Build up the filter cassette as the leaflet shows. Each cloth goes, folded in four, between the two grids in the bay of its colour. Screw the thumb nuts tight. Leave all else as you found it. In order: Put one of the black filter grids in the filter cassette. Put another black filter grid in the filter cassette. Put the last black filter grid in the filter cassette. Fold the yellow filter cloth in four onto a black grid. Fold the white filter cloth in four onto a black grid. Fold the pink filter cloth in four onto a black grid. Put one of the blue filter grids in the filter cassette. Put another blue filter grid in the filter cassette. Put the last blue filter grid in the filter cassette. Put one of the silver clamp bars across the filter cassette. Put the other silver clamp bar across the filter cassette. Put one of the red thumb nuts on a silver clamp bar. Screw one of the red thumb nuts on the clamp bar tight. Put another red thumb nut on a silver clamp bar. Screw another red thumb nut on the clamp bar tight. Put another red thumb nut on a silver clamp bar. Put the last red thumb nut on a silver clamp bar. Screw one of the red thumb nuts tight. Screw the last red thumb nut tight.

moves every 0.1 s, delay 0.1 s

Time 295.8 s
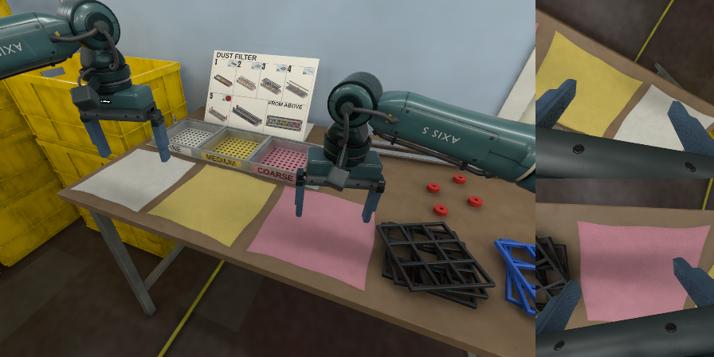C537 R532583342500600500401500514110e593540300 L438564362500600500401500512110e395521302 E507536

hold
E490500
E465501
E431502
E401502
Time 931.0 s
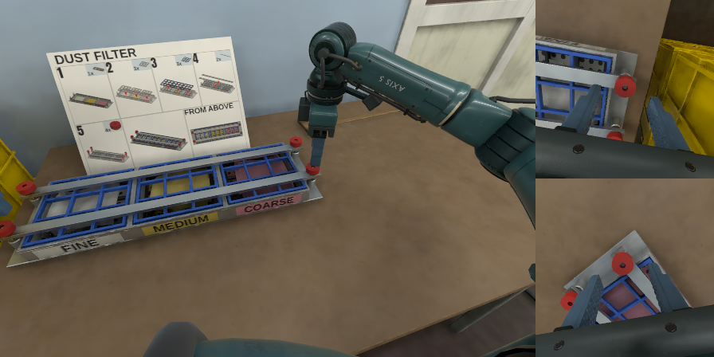C543 R529584367500600500483500402059e587550325 L382584326499600500403500476060e373541252 E483543

R512481465500493500509e525483488 L527482468500484500508
R514489461499492500500e526493485 L531489466499484500500
R515492461499492500506e527493483 L532491467499484500505
R514495464499493500500e524493484 L530495470500486500500
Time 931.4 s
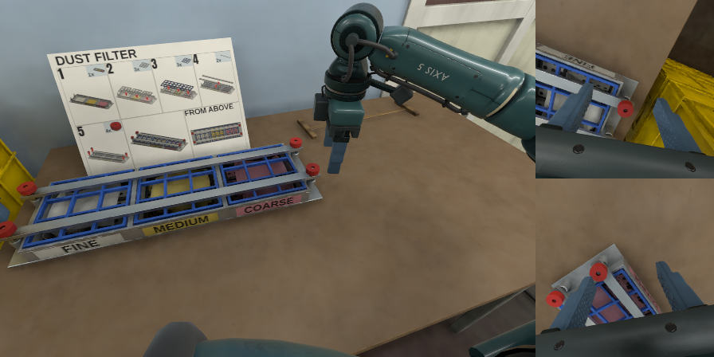C543 R535577351500600501494501400078e599542319 L395577311499600500412499452078e370539242 E483543

R512497468499494500500 L527497474500488500500e498500488
R509499477499495500500 L520499481499491499500e498498491
R506499485 L513499489499495499500
R503501493 L507502495499498499500
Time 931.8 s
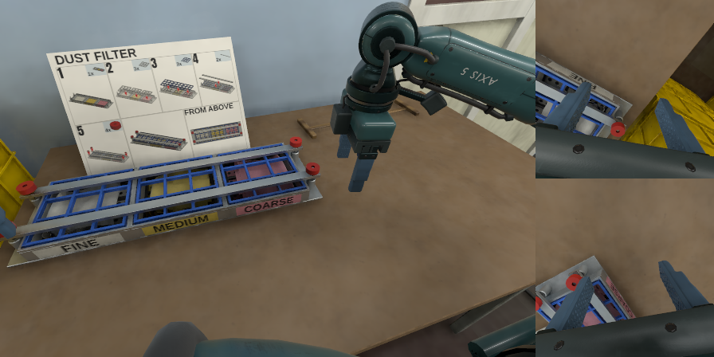C543 R539575340500600500501500400078e606540314 L403575303499600500419499441078e369538239 E483543

L503501499500499500503
R500501500500499500500
L500500500
R500500500500500500500
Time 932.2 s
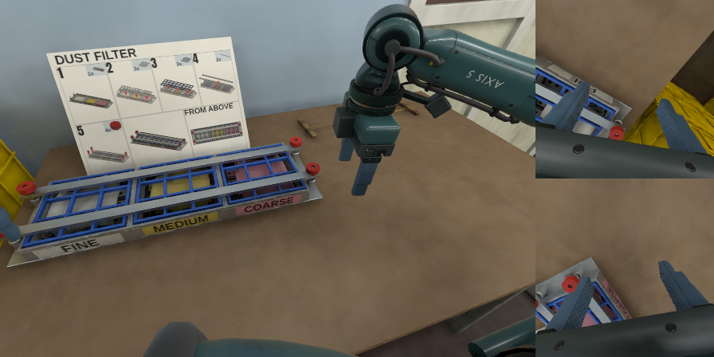C543 R539575340500600500502500400078e606540313 L404575302499600500420499440081e369538239 E483543

hold
hold
hold
hold
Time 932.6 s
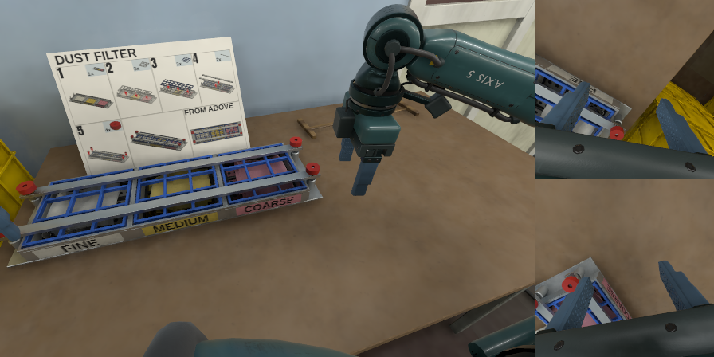C543 R539575340500600500501500400078e606540313 L404575302499600500420499440081e369538239 E483543

hold
hold
hold
hold
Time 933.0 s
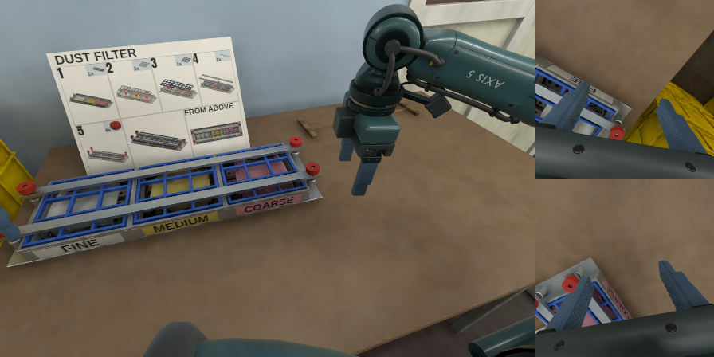C543 R539575340500600500501500400078e606540313 L404575302499600500420499440081e369538239 E483543

done
